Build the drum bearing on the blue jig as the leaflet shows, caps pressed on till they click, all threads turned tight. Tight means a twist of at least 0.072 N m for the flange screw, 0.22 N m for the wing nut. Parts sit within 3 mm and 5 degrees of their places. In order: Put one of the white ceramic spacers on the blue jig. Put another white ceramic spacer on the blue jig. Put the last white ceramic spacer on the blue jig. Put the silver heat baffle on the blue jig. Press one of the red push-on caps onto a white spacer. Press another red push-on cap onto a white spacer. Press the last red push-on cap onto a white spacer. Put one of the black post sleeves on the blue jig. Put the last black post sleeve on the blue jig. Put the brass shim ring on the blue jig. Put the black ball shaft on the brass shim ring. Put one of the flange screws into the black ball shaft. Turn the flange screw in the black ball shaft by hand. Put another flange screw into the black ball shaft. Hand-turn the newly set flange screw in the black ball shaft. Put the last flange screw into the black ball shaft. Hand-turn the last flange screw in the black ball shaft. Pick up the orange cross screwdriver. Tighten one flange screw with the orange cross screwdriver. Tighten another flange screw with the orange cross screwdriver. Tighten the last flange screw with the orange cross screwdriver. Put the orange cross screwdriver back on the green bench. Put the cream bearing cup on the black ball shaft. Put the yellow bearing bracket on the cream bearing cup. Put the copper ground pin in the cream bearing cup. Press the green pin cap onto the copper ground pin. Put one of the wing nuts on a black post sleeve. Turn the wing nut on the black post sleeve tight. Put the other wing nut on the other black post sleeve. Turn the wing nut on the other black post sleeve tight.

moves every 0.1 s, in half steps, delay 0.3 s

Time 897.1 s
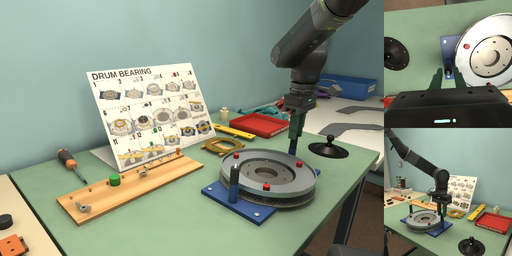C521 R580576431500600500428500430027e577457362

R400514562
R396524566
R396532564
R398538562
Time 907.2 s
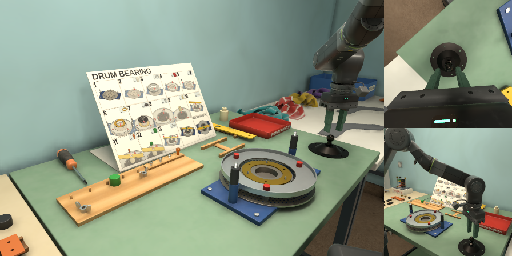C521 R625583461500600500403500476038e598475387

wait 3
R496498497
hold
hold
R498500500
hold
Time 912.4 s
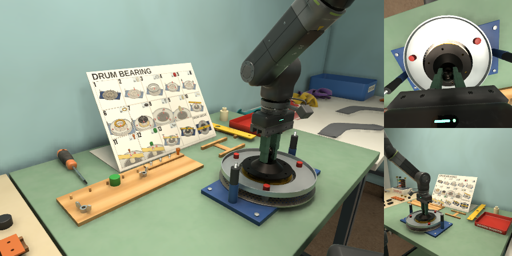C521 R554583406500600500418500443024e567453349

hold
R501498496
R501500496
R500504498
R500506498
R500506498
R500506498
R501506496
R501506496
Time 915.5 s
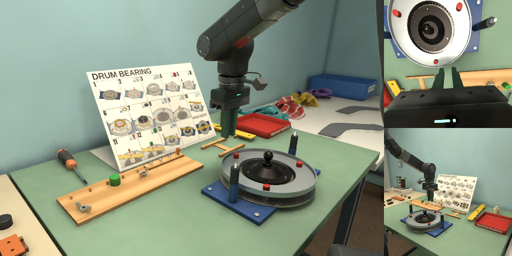C521 R525572418501600500430500428018e558455350

R399540540502480502500
R412544536502482502500
R427546529500486500500
R454542516500492500500
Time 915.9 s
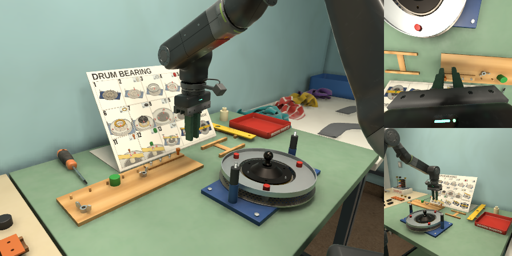C521 R502579427500600500442500418018e543466360

R478536508502496502500
R494522501
R500514498
hold
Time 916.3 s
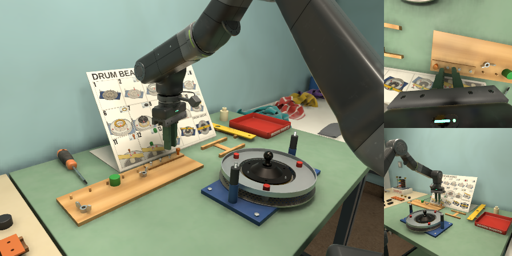C521 R488589433501600499450500414018e531479367

hold
R502498498
hold
hold
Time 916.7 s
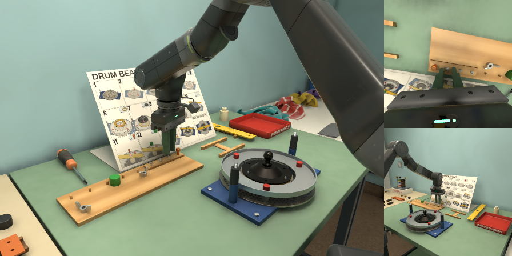C521 R487592433500600500450500413018e529481368

hold
R502498498
hold
hold
R503498496
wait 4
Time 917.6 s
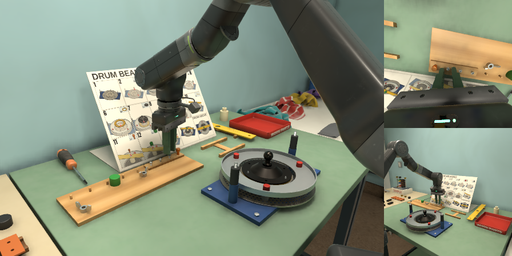C521 R488592433500600500450500413018e529481368

hold
R500510498
R500522498500500500482
R502518498
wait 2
R500498498
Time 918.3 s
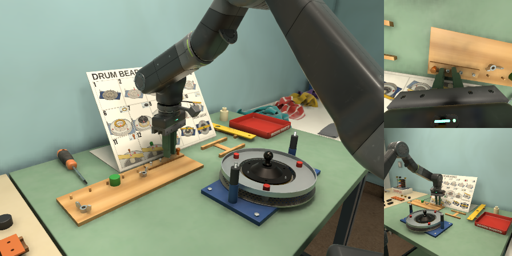C521 R488595433500600500450500413018e529482369

hold
R500496498
R503480496500498500500
R509462496500490500500
R533456488500464500500
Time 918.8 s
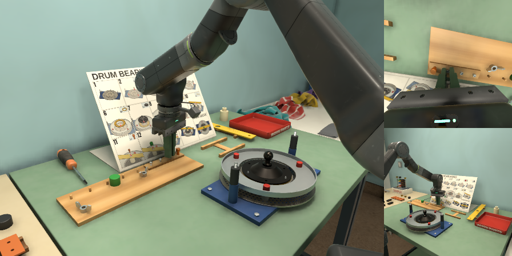C521 R488595433500600500450500413007e529482369

R557462480500434500500
R576470476500412500500
R587476472500400500500
R589480470500396500500
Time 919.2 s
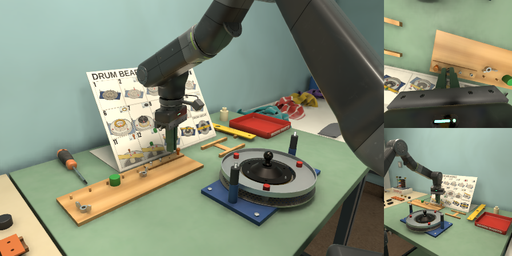C521 R491589432500600500461500408007e532478367

R589482470500396498500
R589486470500394498500
R589490472500394500500
R589494470500394500500
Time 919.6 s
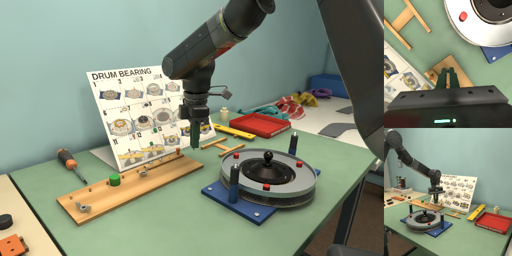C521 R508584427499600500532500405007e543468362

R589496470500396500500
R583500473500402500500
R572506475500414498500
R550514481500438498500
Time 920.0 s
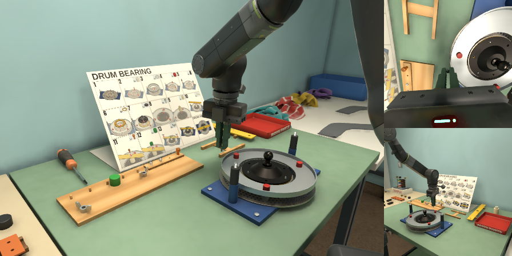C521 R528582421500600500590500457007e554460357

R529520489500464500500
R513520494500484500500
R505514497
R500506498
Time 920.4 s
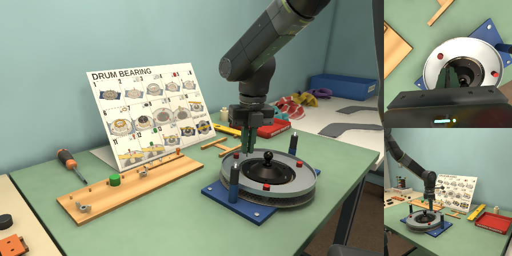C521 R543583416500600500598500519007e561457355

hold
hold
hold
hold
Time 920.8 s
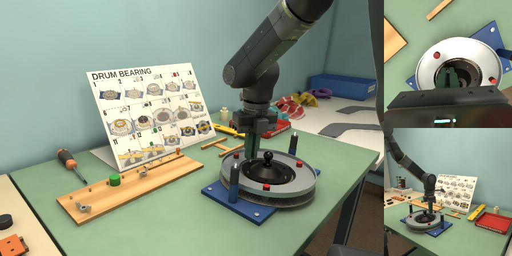C521 R545587415500600500597500525007e560458357

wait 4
R500500498
R500504498
R500508498
R501508496500498500500
R501508496
R501510496
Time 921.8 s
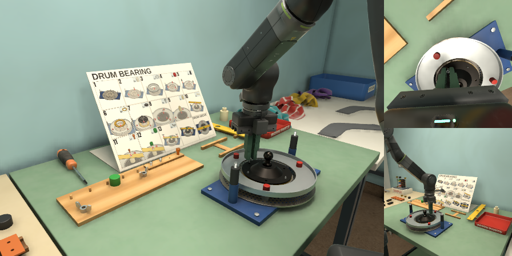C521 R545588415500600500597500525007e560458357

R500510498
R501508496
R500498498
hold
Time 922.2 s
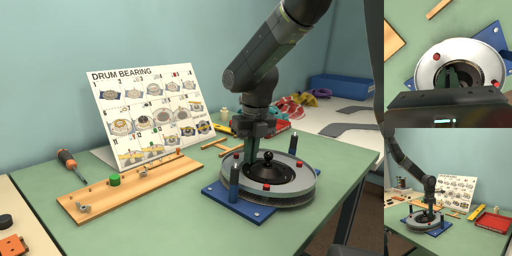C521 R545590415500600500597500526007e559459359

hold
hold
hold
hold
R502498498500550500500
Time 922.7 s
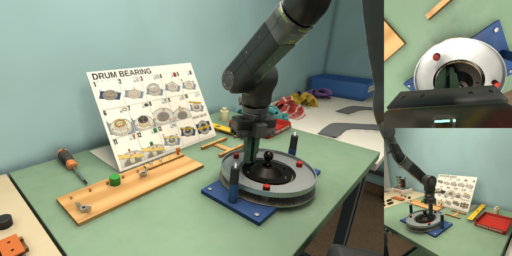C521 R545590415500600500597500526007e559459359

R502498498500598500500
R502498498500614500500
R502498498500616500500
R502498498500616500500
R502498498500616498500
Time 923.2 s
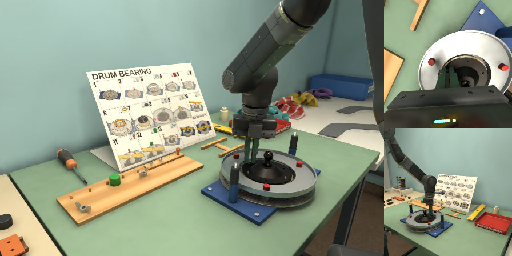C521 R545590415500600500598500479007e559459359

R503498496500616498500
R503498496500616498500
R503498496500616500500
R503498496500616500500
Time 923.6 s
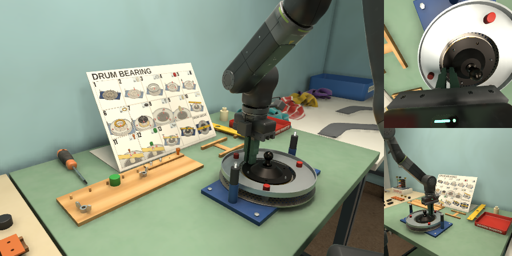C521 R545590415500600500546500411007e559459359

R502498498500616498500
R502500498500616498500
R500500498500618500500
R500500498500618500500
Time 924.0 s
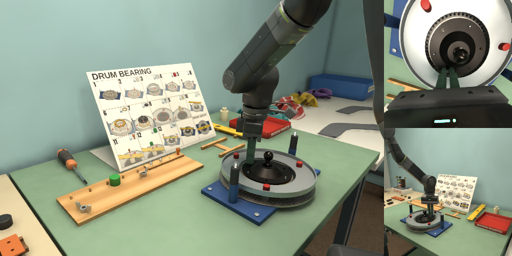C521 R545590415499600500460500408007e559459359

R502500498500616500500
R502500498500616500500
R502500498500616498500
R502500498500616498500
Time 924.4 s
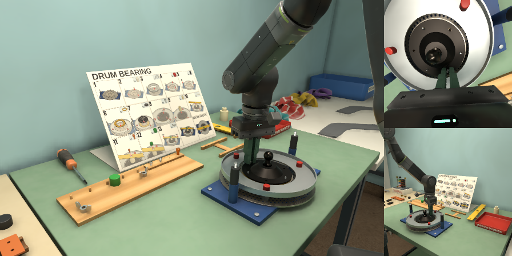C521 R545590415500600500404500473007e559459359

R502500498500616500500
R502500498500616500500
R502500498500616498500
R502500498500616498500
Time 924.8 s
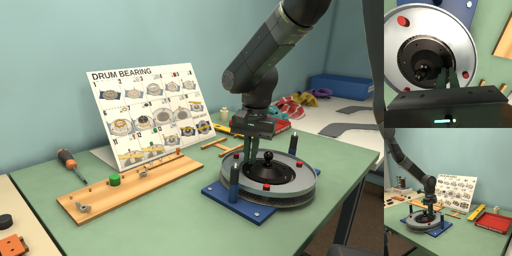C521 R545590415500600500418500557007e559459359

R502500498500616500500
R502500498502616500500
R502500498500616498500
R502498498500608498510
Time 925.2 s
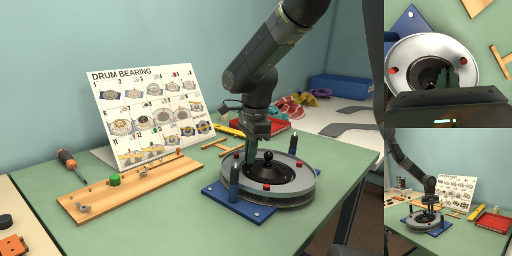C521 R544590415500600500492500600007e559459359

R502498498500568500505
hold
hold
R502498498502500498500
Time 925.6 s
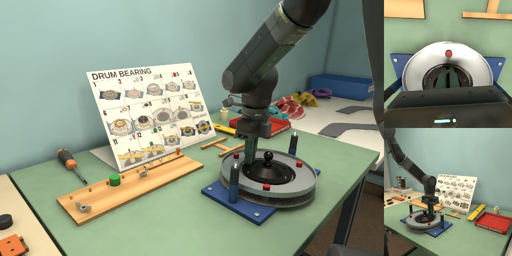C521 R545590415500600500567500574007e559459359

hold
R498500498500492500500
R498498498500450500500
R501498496500406500500
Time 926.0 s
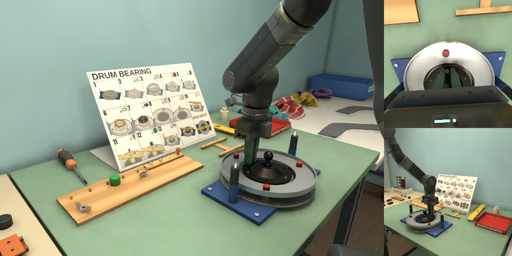C521 R545590416500600500570500571012e559459359

R501496496500388500500
R500498498500384500500
R500498498500382500500
R500498498500384500500
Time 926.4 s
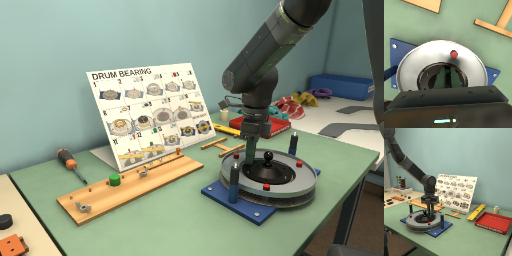C521 R545590415500600500530500595012e559459359

R503498496500384500500
R503498496500384500500
R500498498500384500500
R500500498500384500500
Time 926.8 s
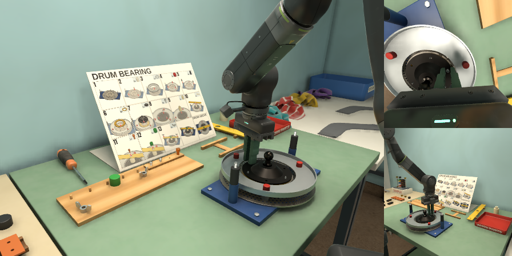C521 R545590415500600500445500583012e559459359

R500500498500384500500
R500500498500382500500
R500500498500382500500
R500498498500384500500
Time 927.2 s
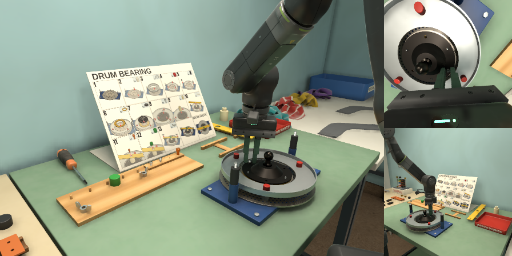C521 R545590415500600500401500510012e559459359

R500498498500384500500
R500498498500384500500
R500498498500384500500
R500498498502384500500
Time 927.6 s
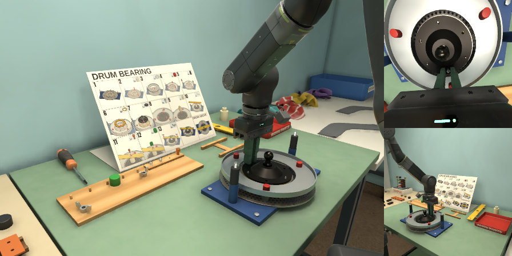C521 R545590415500600500429500429012e559459359

R500498498502384500500
R500498498500384500500
R500498498500382500500
R500500498500382500500
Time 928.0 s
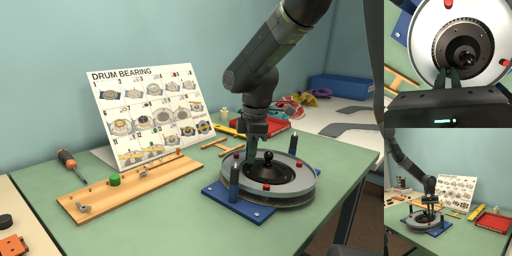C521 R545590415500600500510500400012e559459359

R501500496500384500500
R500500498500384500500
R500500498502384500500
R502500498502392500488
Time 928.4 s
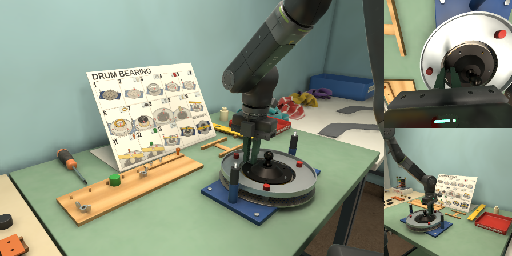C521 R545590415500600500584500445012e559459359

R502498498500432500500
hold
hold
hold
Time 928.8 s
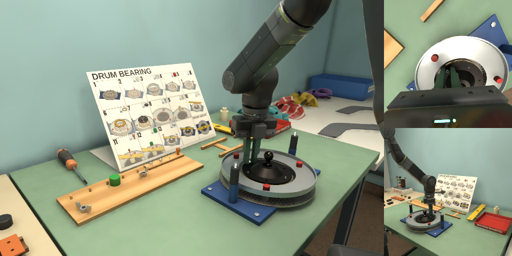C521 R545590415500600500597500523012e559459359

hold
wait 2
R502498498500548500500
R502498498500598500500
R502498498500616500500
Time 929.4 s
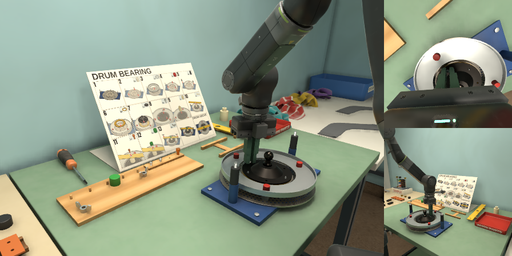C521 R545590415500600500596500527007e559459359

R502498498500618498500
R502498498500618498500
R502498498500618500500
R502498498500618500500
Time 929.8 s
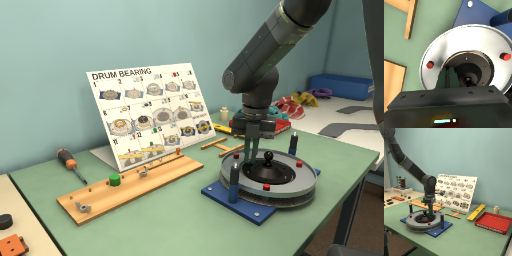C521 R545590415499600500592500460007e559459359

R502498498500618498500
R502498498500618498500
R502498498500618500500
R502498498500618500500
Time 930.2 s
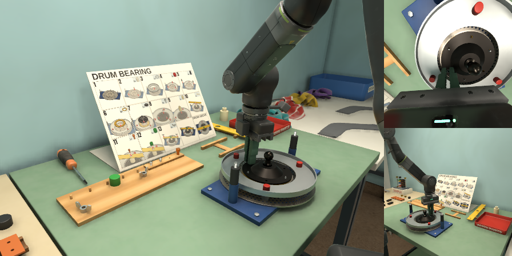C521 R545590415499600500526500404007e559459359

R502498498500618498500
R502498498500618498500
R502498498500618500500
R502498498500618500500
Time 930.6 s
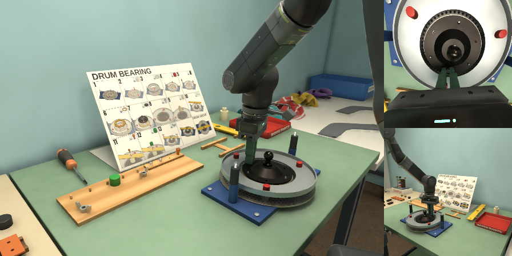C521 R545590415500600500442500419007e559459359

R502498498500618500500
R502498498500618500500
R502498498500618498500
R502500498500618498500
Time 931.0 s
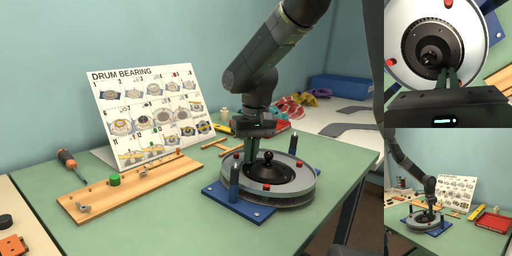C521 R545590415500600500400500494007e559459359

R502500498502618500500
R502500498502618500500
R502498498500616500500
R502498498500616500500
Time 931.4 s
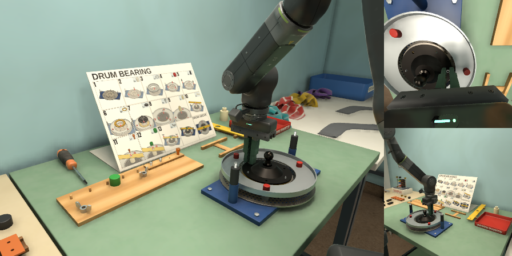C521 R545590415500600500432500573007e559459359

R502500498500618498500
R502498498500618498500
R502498498500610500510
R502498498500568500505
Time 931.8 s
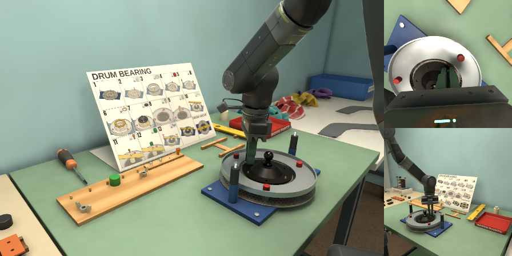C521 R545590415500600500513500599007e559459359

R502498498500524498500
hold
hold
hold
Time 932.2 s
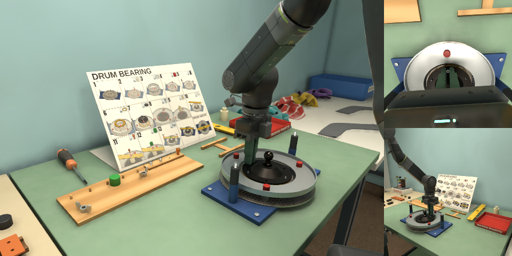C521 R545590415500600500570501572007e559459359

R501500496502492500500
R501498496502450500500
R500496498500406500500
R500496498498388500500
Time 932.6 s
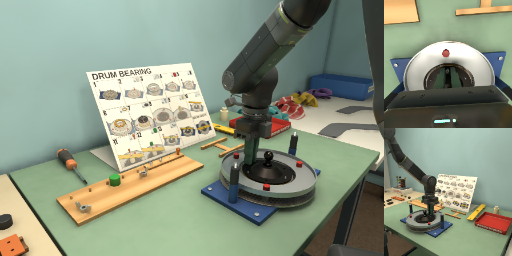C521 R545590415500600500570500572012e559459359

R500498498500384500500
R500498498500384500500
R500498498500384500500
R500500498500384500500
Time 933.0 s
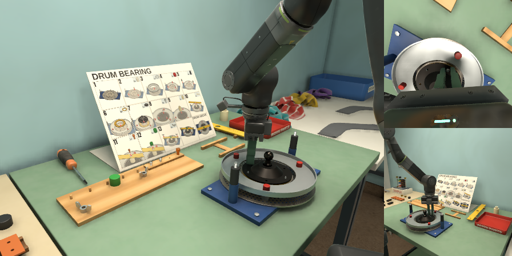C521 R545590415500600500508500600012e559459359

R500500498500384500500
R500498498500382500500
R500498498500382500500
R500498498500384500500
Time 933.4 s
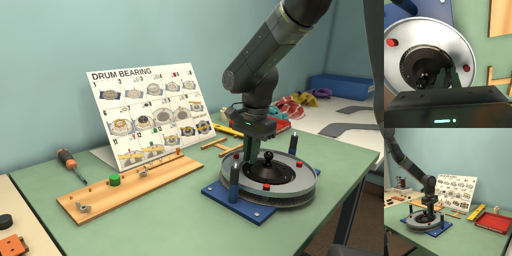C521 R545590415500600500428500569012e559459359

R500500498500384500500
R500500498500384500500
R501500496500384500500
R501498496500384500500
